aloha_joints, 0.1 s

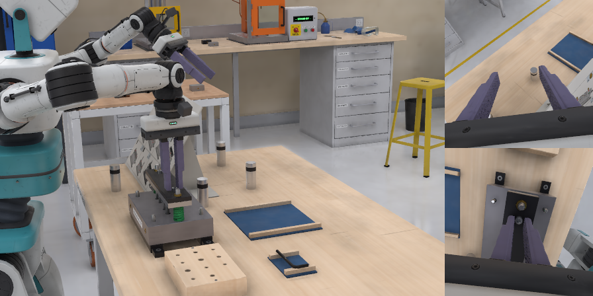R joints 120 57 -115 114 -75 85 -48, 413 -264 144, 1 -1 -100, -98 -20 0, 17. L joints 93 61 -65 114 81 -69 -153, 556 192 322, 67 -37 -64, -48 -88 0, 72. Torso joints 377. Base. Camera 307 -1744 636, 14 95 -27, 99 -16 -3
[1.625, 1.062, -1.133, 1.992, 1.414, -1.210, -2.667, 0.56, 2.090, 0.987, -1.999, 1.984, -1.317, 1.477, -0.846, 0.13, 0.377, 0.000, 0.000, 0.000]

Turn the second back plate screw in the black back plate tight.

[1.628, 1.060, -1.132, 1.989, 1.418, -1.213, -2.668, 0.56, 2.084, 1.000, -1.983, 1.995, -1.321, 1.486, -1.306, 0.13, 0.375, 0.000, 0.000, 0.000]
